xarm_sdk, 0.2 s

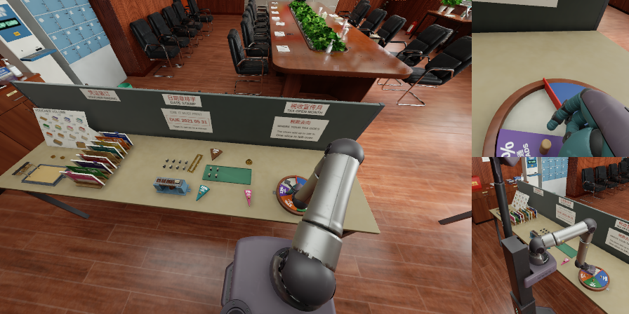R 524 -113 851, 30 28 -91, 73 -68 3, 26, tips 15 18 124, 15 73 125, 6 44 67, -10 42 59, -22 41 54. Base. Head 8 51. Camera 18 163 1756, 62 9 -78, 14 -99 0
arm.set_servo_cartesian([524.1, -112.7, 850.7, 178.3, -24.3, 47.5])
arm.set_gripper_position(227)
arm.move_thumb(15.2, 17.8, 124.5)
arm.move_index(15.0, 73.3, 125.2)
arm.move_middle(6.5, 43.6, 66.6)
arm.move_ring(-9.9, 41.8, 59.3)
arm.move_little(-21.8, 40.7, 53.7)
base.move(0.0, 0.0, 0.0)
head.move(7.9, 51.0)

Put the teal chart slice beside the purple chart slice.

arm.set_servo_cartesian([524.2, -112.8, 850.7, 178.3, -24.3, 47.5])
arm.set_gripper_position(223)
arm.move_thumb(14.9, 19.3, 124.5)
arm.move_index(15.0, 74.9, 125.0)
arm.move_middle(6.5, 43.6, 72.9)
arm.move_ring(-9.9, 40.8, 63.0)
arm.move_little(-20.7, 39.4, 57.5)
base.move(0.1, 0.1, 0.0)
